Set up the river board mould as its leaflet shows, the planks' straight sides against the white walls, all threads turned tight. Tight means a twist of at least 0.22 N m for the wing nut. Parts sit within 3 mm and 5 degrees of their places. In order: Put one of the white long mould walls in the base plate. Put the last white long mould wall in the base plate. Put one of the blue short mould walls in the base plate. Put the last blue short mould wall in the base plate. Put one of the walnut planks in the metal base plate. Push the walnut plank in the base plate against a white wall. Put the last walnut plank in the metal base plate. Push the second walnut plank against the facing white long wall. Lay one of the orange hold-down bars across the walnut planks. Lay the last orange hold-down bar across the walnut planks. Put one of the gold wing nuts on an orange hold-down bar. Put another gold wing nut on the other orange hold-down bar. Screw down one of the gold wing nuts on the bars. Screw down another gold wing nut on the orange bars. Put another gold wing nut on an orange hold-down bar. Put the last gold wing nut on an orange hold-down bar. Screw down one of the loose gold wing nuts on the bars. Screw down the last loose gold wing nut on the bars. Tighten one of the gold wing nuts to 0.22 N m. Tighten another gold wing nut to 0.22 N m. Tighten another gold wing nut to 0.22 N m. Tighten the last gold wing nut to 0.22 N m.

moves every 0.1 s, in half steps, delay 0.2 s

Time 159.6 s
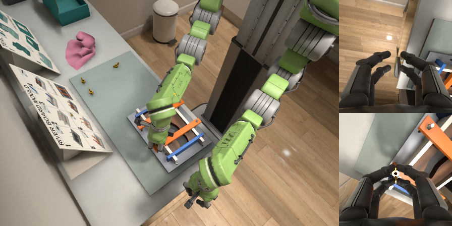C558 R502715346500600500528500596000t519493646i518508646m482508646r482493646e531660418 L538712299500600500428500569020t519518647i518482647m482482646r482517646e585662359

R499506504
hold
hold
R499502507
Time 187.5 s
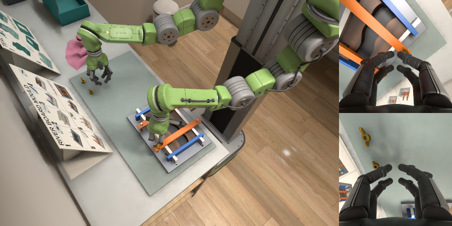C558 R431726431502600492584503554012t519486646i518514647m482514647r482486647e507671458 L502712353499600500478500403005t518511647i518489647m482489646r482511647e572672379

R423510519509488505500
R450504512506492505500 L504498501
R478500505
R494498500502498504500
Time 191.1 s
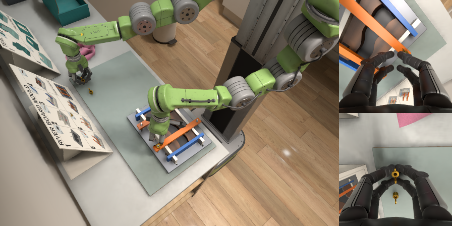C558 R409736437500600500579500562000t519492646i518507646m482507646r482492646e483657454 L503712353499600500478500403005t518511647i518489647m482489646r482511647e573672379

hold
R510482498 L518498492
R522466493500498500500 L534498479
R551460480500490500500 L559498461
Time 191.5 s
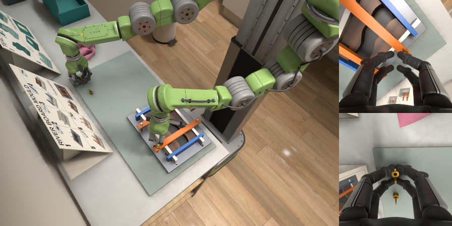C558 R409736437500600500579500562000t519492646i518507646m482507646r482492646e483657454 L503712353499600500478500403005t518511647i518489647m482489646r482511647e573672379

R581460467500484500500 L581498445
R606466453500480500500 L598498434
R618474448501478498500 L605500426
R621482448500478497500 L606500425
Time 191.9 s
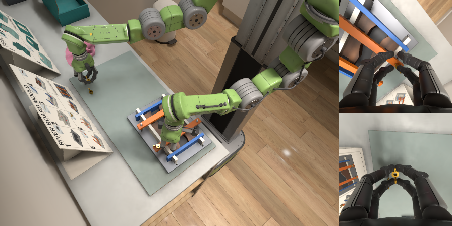C558 R420728432499600500574501568000t519492646i518507646m482507646r482492646e493662454 L516711344499600500478500403005t518511647i518489647m482489646r482511647e580673378

R619484447500478497500 L605500426
R619484447500476497500 L598500431
R621484448501476496500 L589500439
R621484448501476496500 L567500455
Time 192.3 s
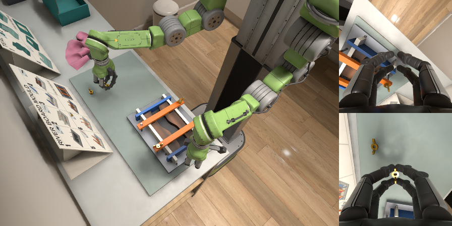C558 R445724421498600499562502578000t519492646i518507646m482507646r482492646e513669454 L537711329498600501478500403005t518511647i518489647m482489646r482511647e593673377

R619484447501476498500e537504500 L544500470e516476500
R619486447501476498500 L523500485
R621486448500478497500 L508500497
R621486451500478497500
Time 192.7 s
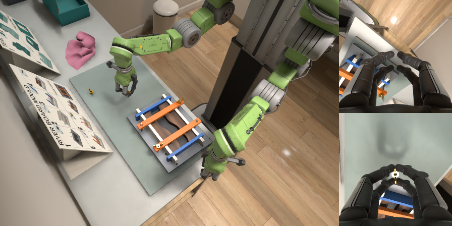C558 R469720410499600500548500588000t519492646i518507646m482507646r482492646e529672455 L550711320499600501478500403005t518511647i518489647m482489646r482511647e598671376

R618482448500476497500
R618484448500476497500
R621484448500476497500
R621486448500476497500
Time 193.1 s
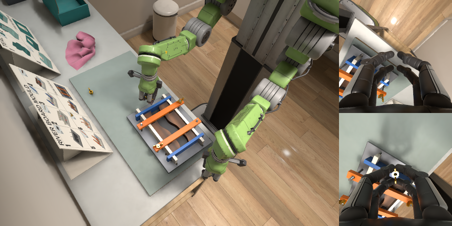C558 R494717399499600500533500594000t519492646i518507646m482507646r482492646e540672458 L550712320499600500478500403005t518511647i518489647m482489646r482511647e599670377

R621486448500478497500
R621488448498478499500
R619490449498476499500
R612492451500478497500
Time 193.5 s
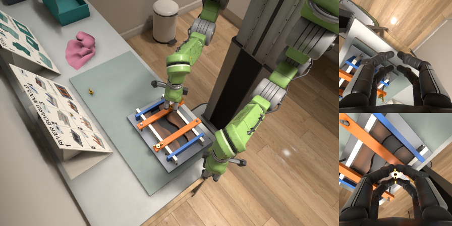C558 R519714388499600500517500599000t519492646i518507646m482507646r482492646e546671458 L550712320499600500478500403005t518511647i518489647m482489646r482511647e599670377

R600496457500480497500
R573502470498486499500
R544510482498492499500
R519508493
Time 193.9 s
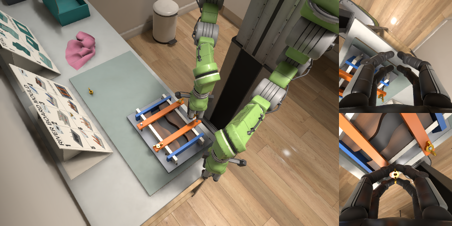C558 R540712378499600500502500600000t519492646i518507646m482507646r482492646e549671453 L550712320499600500478500403005t518511647i518489647m482489646r482511647e598670377

R507504501
hold
hold
hold
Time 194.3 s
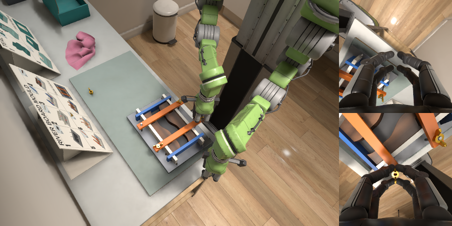C558 R544714377500600500500500600000t519492646i518507646m482507646r482492646e550672451 L550712320499600500478500403005t518511647i518489647m482489646r482511647e599670377

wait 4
R499500504 L499498504
hold
L499498504
hold
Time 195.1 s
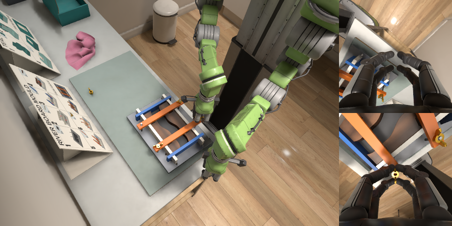C558 R544714377500600500500500600000t519492646i518507646m482507646r482492646e550672451 L550712320499600500478500403005t518511647i518489647m482489646r482511647e598670377

hold
hold
R499500502
R496502502
R496506502
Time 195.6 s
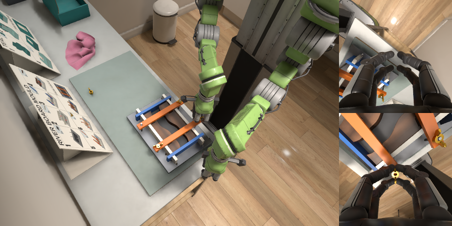C558 R544714377500600500500500600000t519492646i518507646m482507646r482492646e550672451 L550712320499600500478500403005t518511647i518489647m482489646r482511647e598670377

R499508502
R502508501500512500500
R502506501500528500500
R500506503500536500500
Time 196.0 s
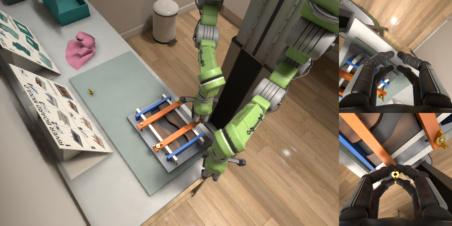C558 R543715377500600500501500600000t519492646i518507646m482507646r482492646e550673451 L550712320499600500478500403005t518511647i518489647m482489646r482511647e598670377

R500508503500536500500
R500508503500526500500
R502508501
hold
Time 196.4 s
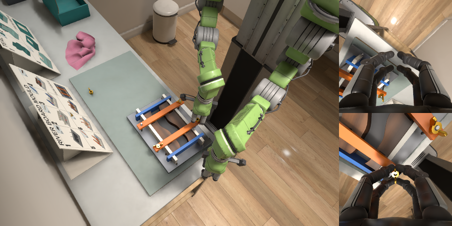C558 R543717377500600500525500597000t519492646i518507646m482507646r482492646e550675451 L550712320499600500478500403005t518511647i518489647m482489646r482511647e598670377

Ri500482491
hold
hold
R500502503500548500500
R500502503500596500500
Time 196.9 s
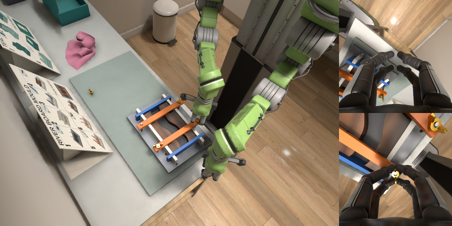C558 R543718377500600500527500596000t519492646i518507646m482507646r482493646e550676451 L550712321499600500478500403005t518511647i518489647m482489646r482511647e598670377

R500502503500618500500e500512497 Le500502500
R500502503500620500500e500506500
R500502503500622500500e500504500
R499502502502614501500t500508496i500486493m500487494r500513494e500498500 Le500502500
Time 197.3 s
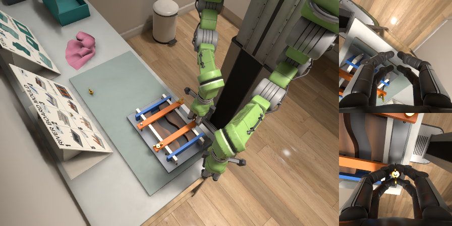C558 R544718377500600500573500569000t519492646i518507646m482507646r482493646e550678451 L550712320499600500478500403005t518511647i518489647m482489646r482511647e598670377

R499502502502574501500t500503499i500495498m500495498r500504498
R499500502500528500500t500499500i500501500m500501500r500499500
Rt500499500i500501500
Rt500498500i500502500m500501500r500498500
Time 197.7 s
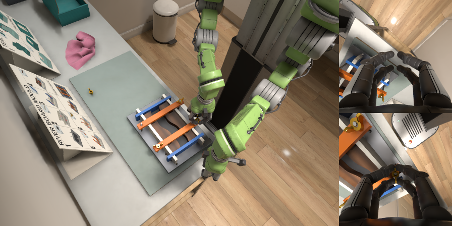C558 R544718377500600500600500502000t519492646i518507646m482508646r482493646e550677450 L550711320499600500478500403005t518511647i518489647m482489646r482511647e598671376

Rt500498500i500502500m500501500r500497500
Rt500497500i500502500m500502500
Rt500499500i500502499m500501499
Rm500501499
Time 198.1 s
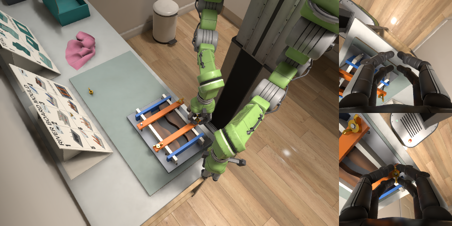C558 R543718377500600500600500500004t519490646i518510647m482511647r482491646e550678451 L550712320499600500478500403005t518511647i518489647m482489646r482511647e598671376

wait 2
Rt500499500i500501500r500499500
Rm500501500r500498500
R500498503i500501500
R500494503i500501501m500501501
R502480501
R497466503t500498500i500502500m500501500r500499500
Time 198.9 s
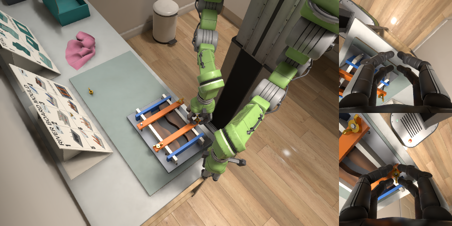C558 R543718377500600500600500500009t519488646i518512646m482513646r482488646e550678451 L550712320499600500478500403005t518511647i518489647m482489646r482511647e598671376

R475460510500496500500i500501500m500501500
R448466521500492500500
R416486534500488500500
R393508543500484500500
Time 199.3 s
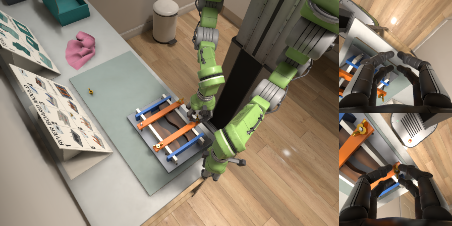C558 R542712378500600500600500501012t519486646i518514646m482514646r482487646e550674451 L550712320499600500478500403005t518511647i518489647m482489646r482511647e598671376

R380518545500482500500
R377518545502482501500
R379518546500482503500
R379518546500482503500
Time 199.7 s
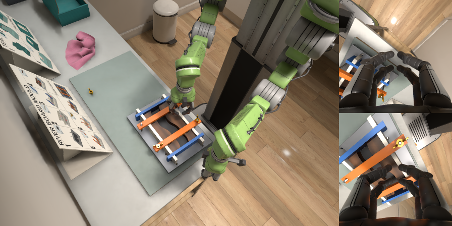C558 R524712384501600500600499510012t519486646i518514646m482514647r482486646e546672454 L550712320499600500478500403005t518511647i518489647m482489646r482511647e598671376

R380518545500480503500
R380518545500480503500
R380518545500482503500
R377518545500482503500
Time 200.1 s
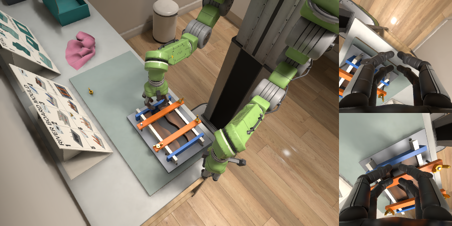C558 R495716394501600500597499525012t519486646i518514646m482514647r482486646e539672454 L550712320499600500478500403005t518511647i518489647m482489646r482511647e598671376

R377520545500482503500
R377520545500482503500
R380518545497482503500
R380516545497480503500
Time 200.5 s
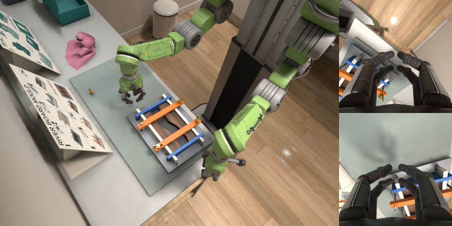C558 R470720403501600500593499537012t519486646i518514646m482514647r482486646e528671451 L550712320499600500478500403005t518511647i518489647m482489646r482511647e598671377

R380518545500480503500
R380518545500482503500
R387516540499484504500
R398514536499484504500
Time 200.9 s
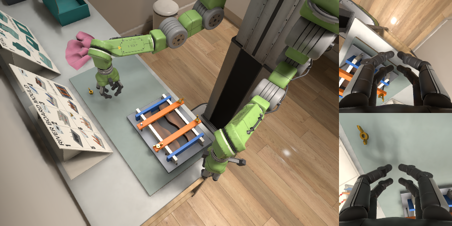C558 R445725413502600500587498550012t519486646i518514646m482514647r482486646e512667449 L550712321499600500478500403005t518511647i518489647m482489646r482511647e599671377

R427510527499488504500
R453506518499492504500
R478504507
hold
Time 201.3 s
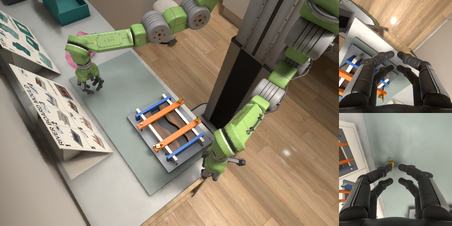C558 R424728420502600500581499559012t519486646i518514646m482514647r482486646e495661449 L549712321499600500478500403005t518511647i518489647m482489646r482511647e599671377

R500498500
hold
hold
hold
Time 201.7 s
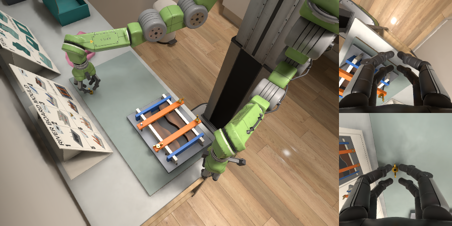C558 R421729421500600500580500560012t519486646i518514646m482514647r482486646e493660449 L550711321499600500478500403005t518511647i518489647m482489646r482511647e599671377

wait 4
R504498498
hold
hold
hold
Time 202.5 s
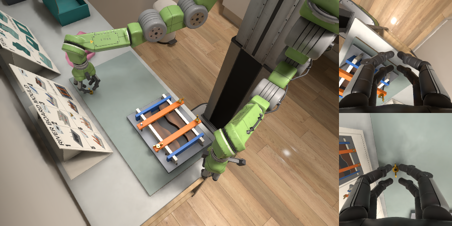C558 R421729421500600500580500560012t519486646i518514646m482514647r482486646e493660449 L550712321499600500478500403005t518511647i518489647m482489646r482511647e599671377

R504510501
R506522500
R504528498
R503526500t500502500i500498500m500497500r500502500
R502516501t500504500i500495500m500495500r500504500
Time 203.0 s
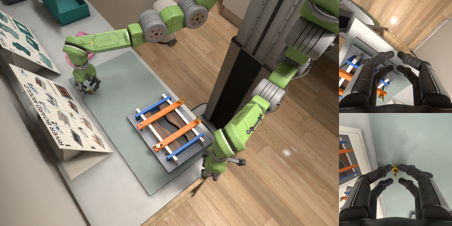C558 R421732421500600500580500560012t519486646i518514646m482514647r482486646e493661448 L550712321499600500478500403005t518511647i518489647m482489646r482511647e599671377

Rt500504500m500495500
R503498500t500504500i500495500m500495500r500504500
Rt500504500i500495500m500495500r500504500
Rt500504500i500495500m500495500r500504500
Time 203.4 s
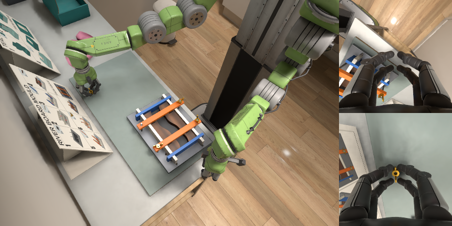C558 R421735420500600500580500560006t519489646i518511647m482510647r482489646e493662448 L549712321499600500478500403005t518511647i518489647m482489646r482511647e599671377

Rt500501500i500497499m500497499r500503499
Rt500505497i500490495m500490495r500509495
Rt500510494i500484491m500484491r500516492
Rt500512494i500483491m500482490r500518491
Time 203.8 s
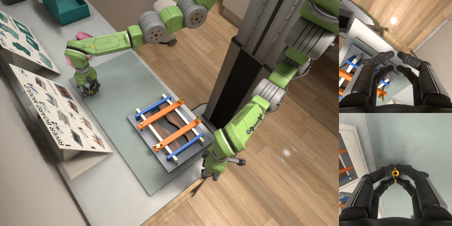C558 R421735420500600500580500560001t519491647i518508647m482508648r482491647e493662448 L550712321499600500478500403005t518511647i518489647m482489646r482511647e599671377

Rm500483491
hold
R503498503
hold
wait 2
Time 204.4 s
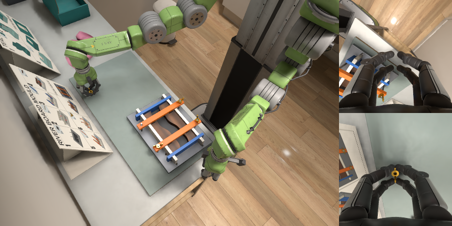C558 R421735420500600500580500560000t519492646i518507646m482506646r482492646e493662448 L550712321499600500478500403005t518511647i518489647m482489646r482511647e599671377

R507484498 L497498516500500503500t500498499i500503499m500502499r500497499
R516468490500496500500 L493498536502500507500t500495498i500508497m500507497r500492497
R543460468500482500500 L488496566503500515500t500499499i500502499m500501499r500498499
R572462446500470500500 L482494589506500521500t500497499i500505498m500505499r500495498
R591462430500462500500 L477492610508500525500t500501501i500497501m500498502r500503501
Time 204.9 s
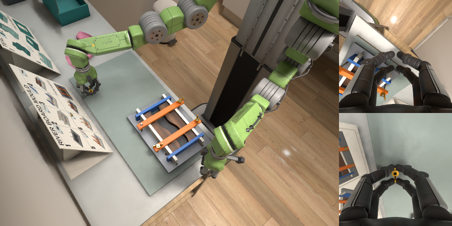C558 R422733419500600500579500561000t519492646i518507646m482506646r482492646e494662448 L548711324497600501478500403001t518509646i518492646m482491645r482508646e600671379

R600462423501458498500 L474494620508500528500t500501501
R603464420501458498500 L471494623507500529500
R601466418501458498500 L470494622508500528500r500501501e556532545
R601464418500458497500 L471496614509500526500
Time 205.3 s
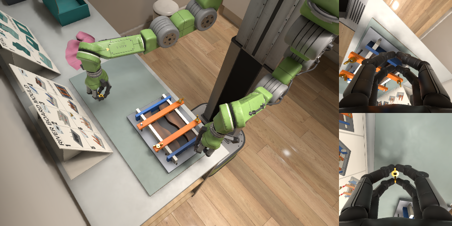C558 R439725406499600500562501579000t519492646i518507646m482506646r482492646e507664445 L543710345480598504478499402001t518509646i518492646m482491646r482508646e609678390

R603464420500456497500 L474496604508502525500
R603464420500456497500 L482498579507502519500
R603464420500458497500 L490500552505500512500
R596470424498460499500 L495502525503500508500
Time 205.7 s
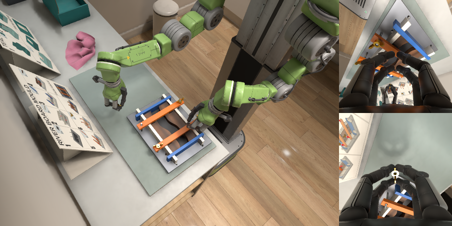C558 R457718392499600500539500592000t519492646i518507646m482506646r482492646e518664441 L537709366465593507478499402002t518509646i518491646m482491647r482510647e620684398

R587478432500464500500 L497500510
R562496453500474500500
R535510475500486497500 L500500503
R515512492500494497500
